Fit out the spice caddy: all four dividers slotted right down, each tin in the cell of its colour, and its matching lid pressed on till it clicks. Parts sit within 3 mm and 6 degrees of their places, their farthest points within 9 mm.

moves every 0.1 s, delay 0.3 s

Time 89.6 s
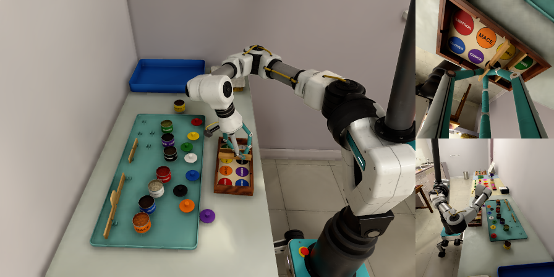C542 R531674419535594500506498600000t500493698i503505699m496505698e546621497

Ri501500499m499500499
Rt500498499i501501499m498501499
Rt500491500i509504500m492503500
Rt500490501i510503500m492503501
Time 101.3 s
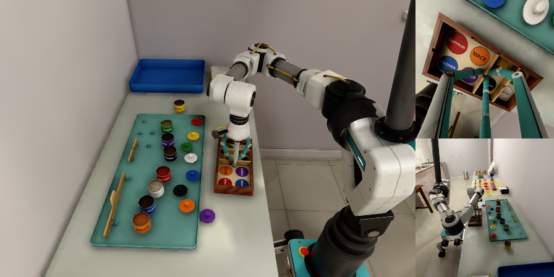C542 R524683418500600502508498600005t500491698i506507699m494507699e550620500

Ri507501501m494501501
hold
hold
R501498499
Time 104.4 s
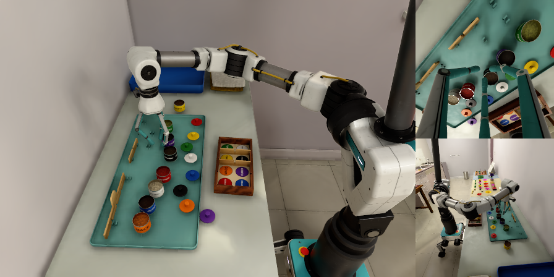C542 R454668430502600499596498529027t500480699i517510700m483510700e525613477

R475509504
R488507502501501502500
hold
hold
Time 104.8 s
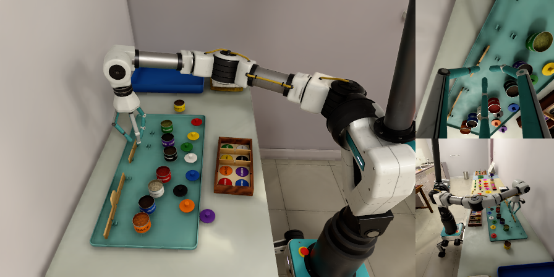C542 R431670434502600499600498498027t500480699i517510700m483510700e515611461

hold
hold
R502506498
R502513498
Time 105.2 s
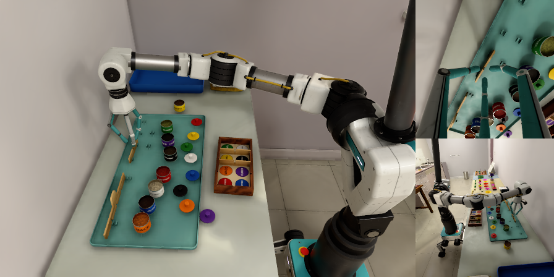C542 R428672435501600500600499497027t500480699i517510700m483510700e514611458

R502523498500501500500
R502528499
R502527499
R502521499
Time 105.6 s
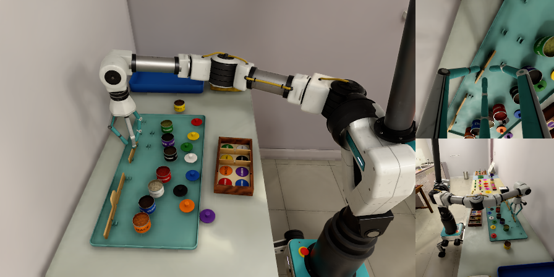C542 R428674435500600500600500497027t500480699i517510700m483510700e514612459

hold
hold
R501500499
hold
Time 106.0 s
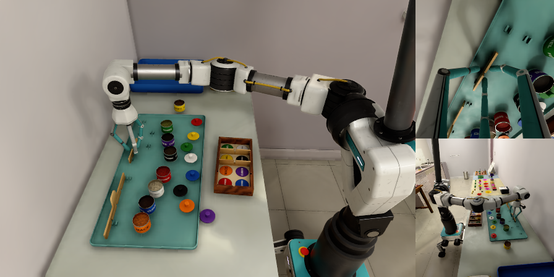C542 R428682435501600500600499496027t500480699i517510700m483510700e514616460

hold
Rt500502500i497499500m503499500
Rt500504500i495498500m505498500
Rt500504500i495497500
Rt500504500i496497500m504497500
Rt500504500i496497500m504497500
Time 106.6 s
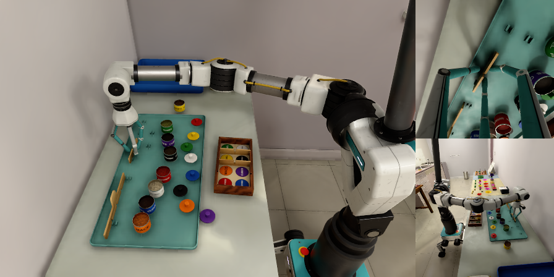C542 R428684435501600500600499496025t500481699i516509700m484509700e514617460

Rt500504500i496497500m504497500
Rt500504500i495497500m505497500
Rt500504500i495497500m505497500
Rt500504501i500500499m505497500
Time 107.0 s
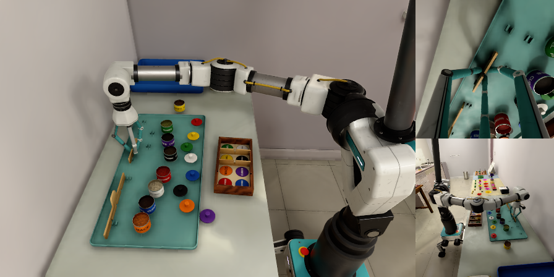C542 R428684435501600500600499496012t500486699i510506700m489506700e514617460

R501499499t500499500i501500499m505496499
Rt500506497i491494496m508494496
Rt500518491i475485488m521486488
Rt500529486i463478479m534478478
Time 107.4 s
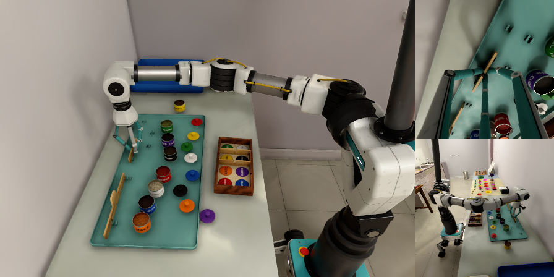C542 R428684435501600500600499496005t500490700i507505700m494505700e514617460

Rt500531486i462477477m537477476
R501497499i463477477
R502492499t500529487
R503486498
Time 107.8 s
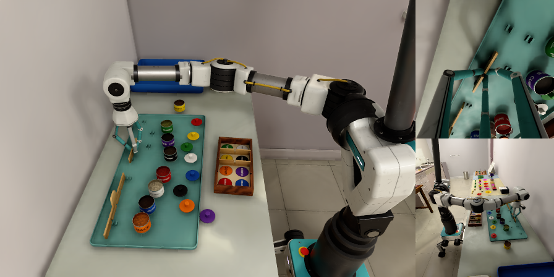C542 R428684435501600500600499496000t500492698i503504698m496504699e514617460

R510474496500497501500
R519464493500494500500
R534460488500486500500
R547463484500478500500
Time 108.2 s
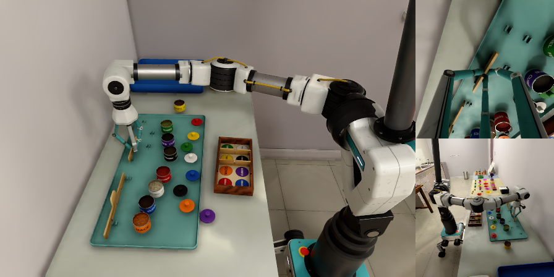C542 R428682434500600500600500496000t500492698i503504698m496504699e514616460

R558473480501471500500e522494536
R565482478501468499500
R568490477501466499500
R569495476500465498500
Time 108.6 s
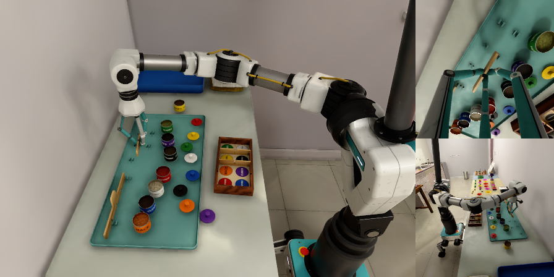C542 R439670431499600500599501513000t500492698i503504698m496504699e518613467

R570498476500464498500
R570499476500464498500
R569499476500465498500
R569499476500465498500
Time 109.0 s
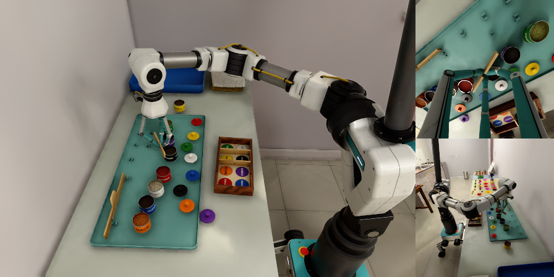C542 R460667424499600501588500548000t500492698i503504698m496504699e526612479

R569499476500465498500
R569499476500465499500e513502512
R569499476500465499500e510502509
R569499476500465499500e508500507
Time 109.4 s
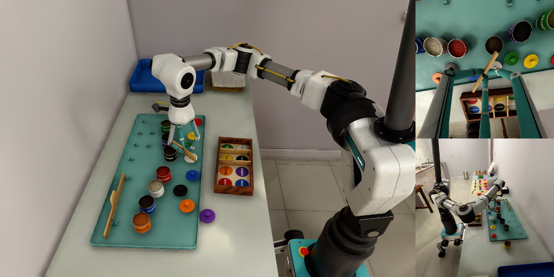C542 R481667417500600501563499578000t500492698i503504698m496504699e532614485

R568500477500469498500
R565502478500474498500
R556506481500482499500
R544510484
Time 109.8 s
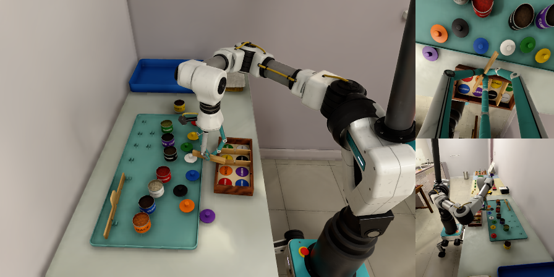C542 R503667410499600502528499596000t500492698i503504698m496504699e535614489

R528512490500495499500
R514513494
R506509498
R502505499
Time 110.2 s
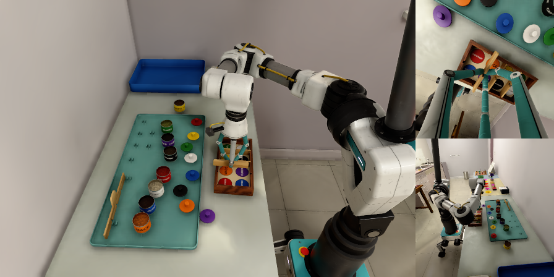C542 R521669404499600502509498600000t500492698i503504698m496504699e535615488

hold
hold
hold
hold
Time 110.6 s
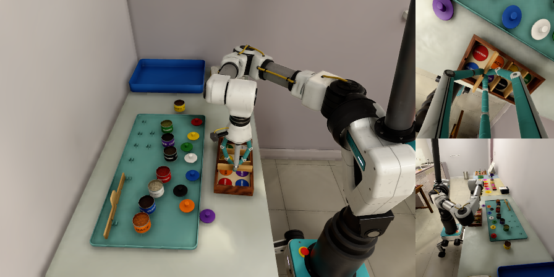C542 R523672404500600502508498600000t500492698i503504698m496504699e534617488

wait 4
R501501500
R501503501501501501500
R501505502
R501505502502501501500
R501505500
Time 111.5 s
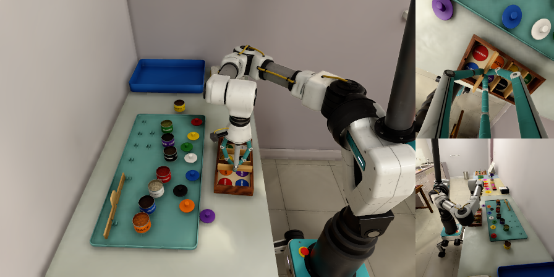C542 R523673404500600502508498600000t500492698i503504698m496504699e535617488

hold
R501503498
R501502498
hold
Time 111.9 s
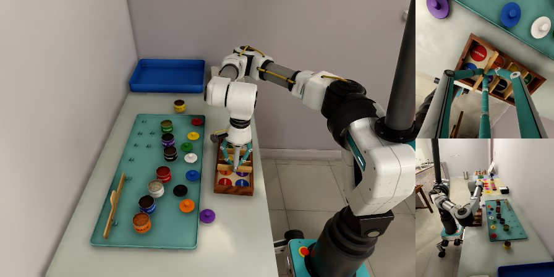C542 R523675405500600503509497600000t500492698i503504698m496504699e535618488

hold
hold
hold
R502499498500499500500
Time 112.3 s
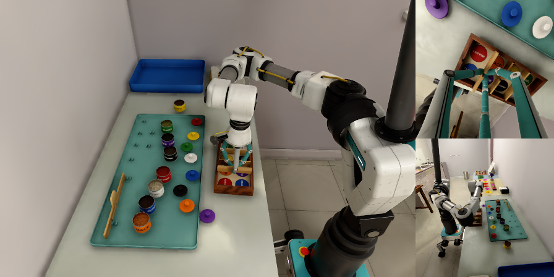C542 R523676404500600503509497600000t500492698i503504698m496504699e534618488

hold
R501499497499499499500
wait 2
R501499498
R501499497
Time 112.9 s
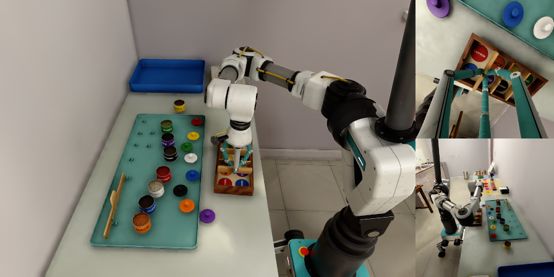C542 R523676404500600503508497600000t500492698i503504698m496504699e534618488

Rt500529486
R501500497
hold
Rt500529487
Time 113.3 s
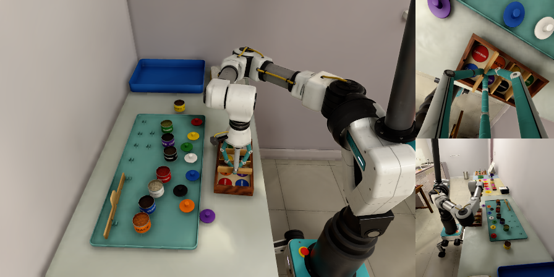C542 R523676404500600503508497600000t500492698i503504698m496504699e534619488

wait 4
R501500499
R501501499
R501503499
R501504499
R501506499
R501505499
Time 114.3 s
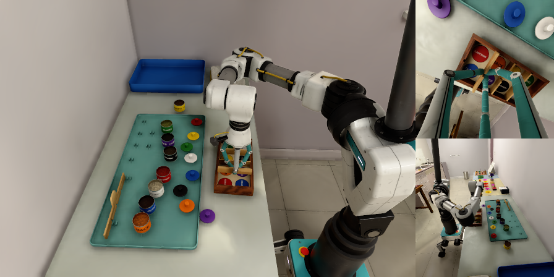C542 R523676403500600503508497600000t500493697i503504698m496504699e534619487

hold
hold
hold
hold
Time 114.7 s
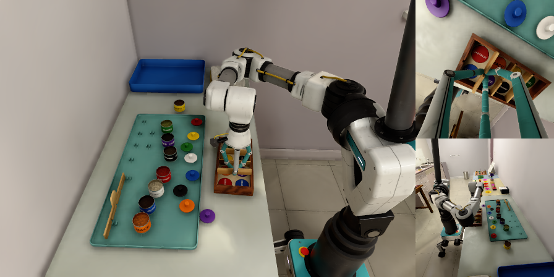C542 R523678404501600503508497600000t500493697i503504698m496504699e534620488

R501501499
R501502499
R501504499
R501505499
R501507499
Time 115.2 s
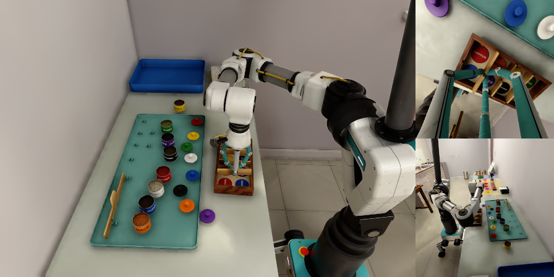C542 R523678404501600503508497600000t500493697i503504698m496504699e534620488

R501507499
R501508499
R501508499
R501508499
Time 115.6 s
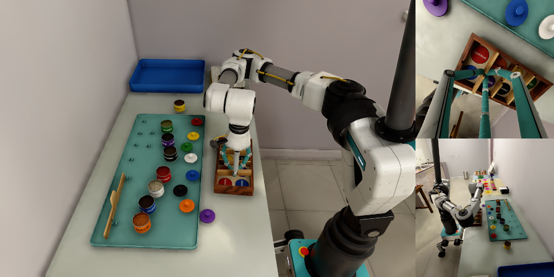C542 R523679404501600502508497600000t500493697i503504698m496504699e535621488

R501508499
R501507499
hold
hold
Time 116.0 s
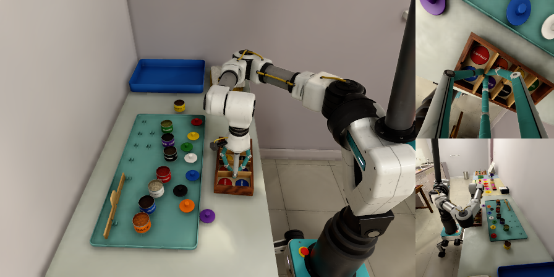C542 R523682404501600502508498600000t500493697i503504698m496504699e535622488

hold
R501505500
R501507500
R501509499
R501510499e503502503
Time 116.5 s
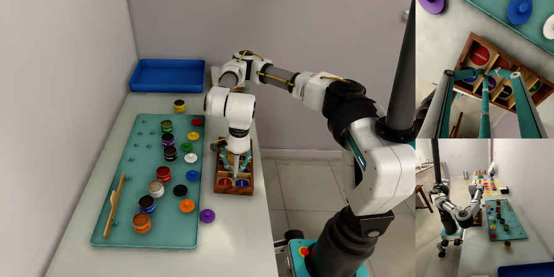C542 R523683404500600502508498600000t500493697i503504698m496504699e535622488

hold
hold
hold
R500500499
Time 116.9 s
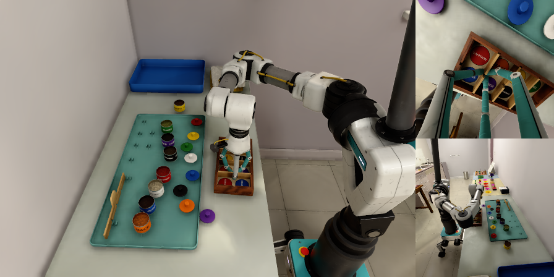C542 R523683404500600502508498600000t500493697i503504698m497504698e535622488

hold
hold
R501500499
hold
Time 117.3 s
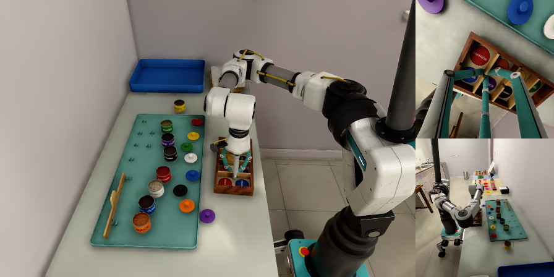C542 R523683404500600502508498600000t500493697i503504698m497504698e535622488

hold
R501499499t500515494i481488490m519488490
R501497499t500501500i500500501m500500501
Rt500499500i501500500m499500500
R501496499t500499500i501500500m499500500
Rt500499499i501500499m499500499
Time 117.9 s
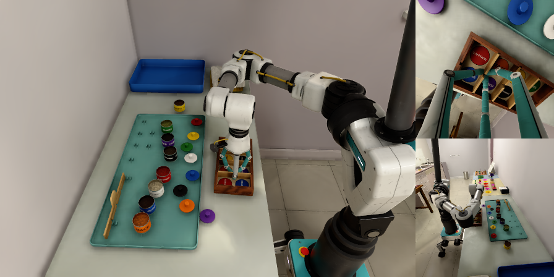C542 R523683404501600503508497600000t500493697i503504698m497504698e535621488

R500496499t500498499i502500499m499500499
Rt500490501i510504500m490504500
R500497499t500489502i513505501m488505500
Rt500493502i509503501m491503501
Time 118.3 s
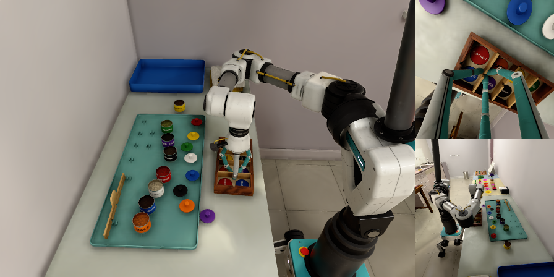C542 R523682404501600503508497600006t500490697i506506699m494506699e535621488

R501498499t500499501m497501500
Rt500502500
Rt500501500
hold
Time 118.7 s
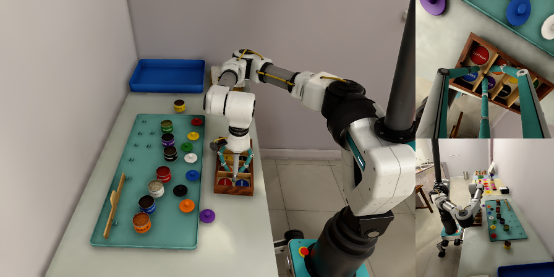C542 R523681404500600502508497600027t500480699i517510699m483510699e535621488

hold
R501492499t500499500m499500500
R500483499
R496468497500502501500
R488457494500504500500e494474494
R472455488500511500500e488466488
R457461483500519500500e483469481
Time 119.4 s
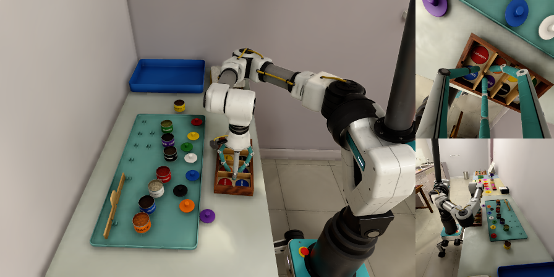C542 R523678404500600502508498600027t500480699i517510699m482510699e535620488

R444474478500526500500
R436486475500531501500
R432493474500534501500
R430498473500535501500
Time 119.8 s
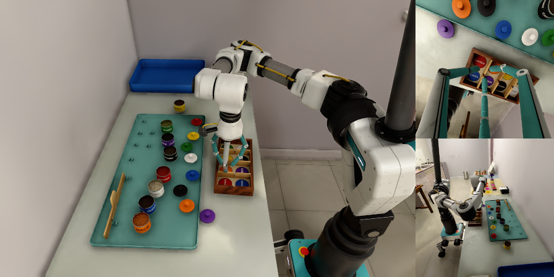C542 R513666400501600502521498598028t500480699i517510699m482510699e531611484

R430499473500535501500
R430499473500535502500
R431499473500535502500
R431499473500535502500
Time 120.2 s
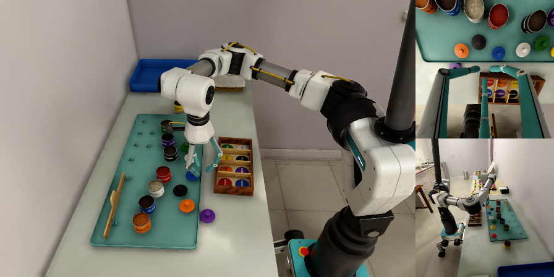C542 R491663392502600502555497583028t500480699i517510699m482510699e522608473

R430499473500535502500
R430499473500535502500
R430499473500535503500
R431499473500534503500
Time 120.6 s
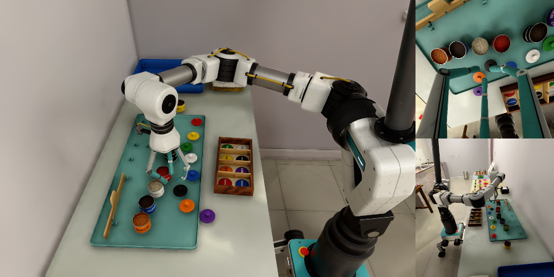C542 R469663383502600501583497556028t500480699i517510699m482510699e514607459

R434500475500530502500
R438501476500525502500
R448505480500517502500
R459509483500510502500
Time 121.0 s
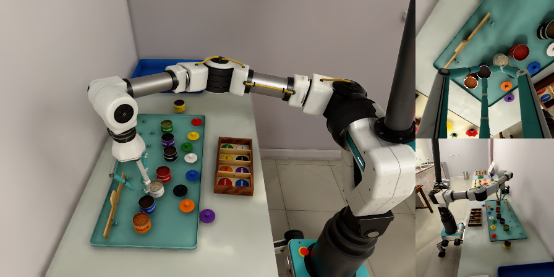C542 R446663374502600501598498521028t500480699i517510699m482510699e508605439

R474510489
R487508494
hold
hold
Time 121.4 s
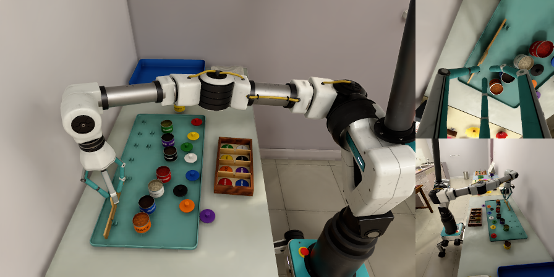C542 R429665368502600500600498502028t500480699i517510699m482510699e506604415

R501500500
hold
hold
hold
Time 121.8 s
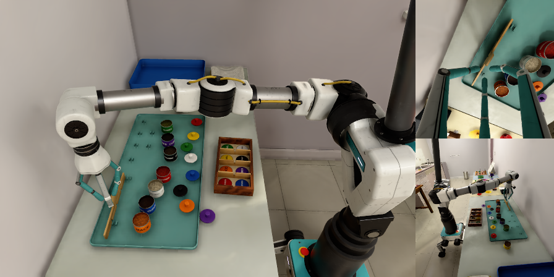C542 R427667367501600500600499501028t500480699i517510699m482510699e506604408

hold
hold
R503499500
R504500500
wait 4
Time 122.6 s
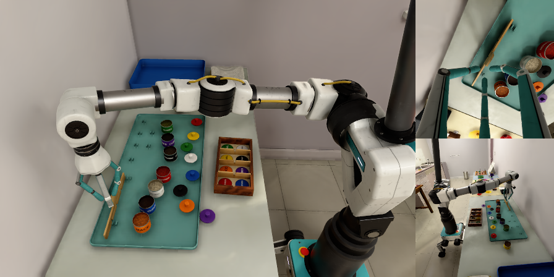C542 R427667367501600500600499501028t500480699i517510699m482510699e506605408

R503503500
R503509500
R503519500
R503527500500501501500
R503529499
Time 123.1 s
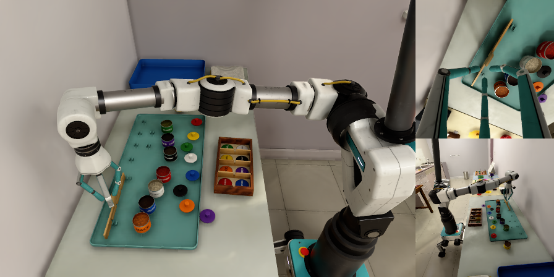C542 R427668367501600500600499501028t500480699i517510699m482510699e506605409

R502526500
R502520499
R502513499500500500500
R502507499
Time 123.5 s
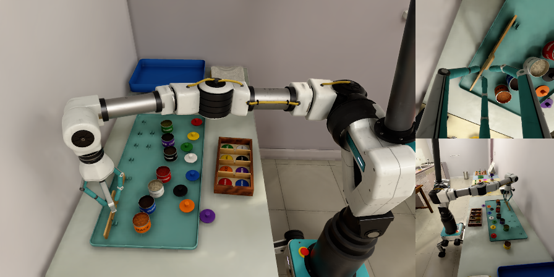C542 R427675367500600500600500501028t500480699i517510699m482510699e505609412

hold
hold
hold
R502499499t500502500i498499500m502499500
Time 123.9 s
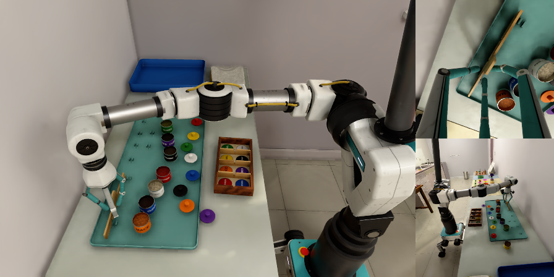C542 R427681367500600500600500501028t500480699i517510699m482510699e505612413

Rt500504500i496498500m504498500
Rt500504500i496498500
Rt500504500i496498500m504498500
Rt500504500i496498500m504498500
Rt500504500i496498500m504498500
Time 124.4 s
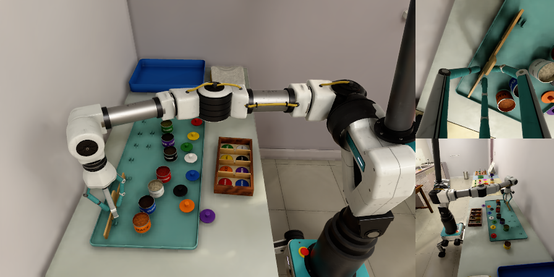C542 R427681367500600500600500501024t500482699i515509699m484509699e505612413

Rt500504500i496498500m504498500
Rt500504500i496497500m504498500
Rt500504500i496497500m504498500
Rt500499500i496497500m504497500
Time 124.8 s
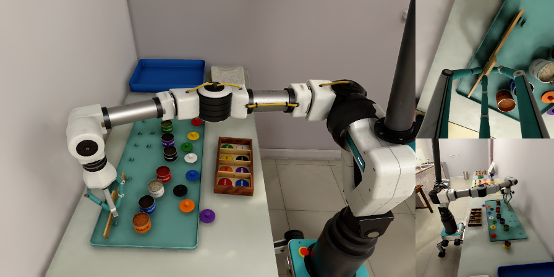C542 R427681367500600500600500501013t500487699i510506699m489506699e505612413

Rt500499500i501500500m504497500
Rm504497500
Rt500506498i493496497m506496497
Rt500518493i477487489m520488489
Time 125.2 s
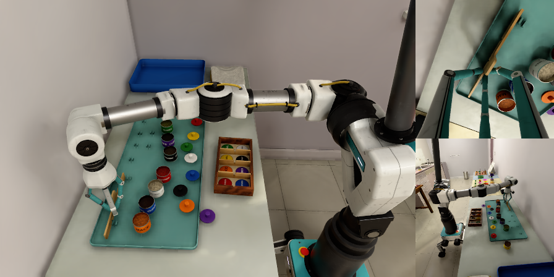C542 R427681367500600500600500501006t500490700i507505700m492505700e505612413

Rt500529487i464479480m533480480
Rt500532485i462477476m537478476
R502498500
R503493500t500530486
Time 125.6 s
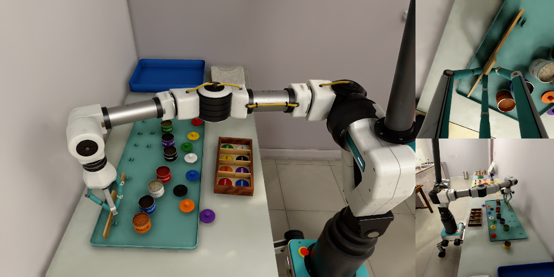C542 R427681367500600500600500501001t500489699i505503699m496503699e505612413

R504485501
R511472503
R521462508
R536460515500501500500
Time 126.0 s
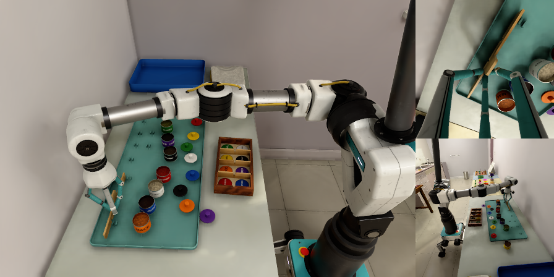C542 R427681367500600500600500501000t500491698i503503698m497503698e505612413

R550464521
R561475526501502499500
R567483528
R569491529501502498500e518500566
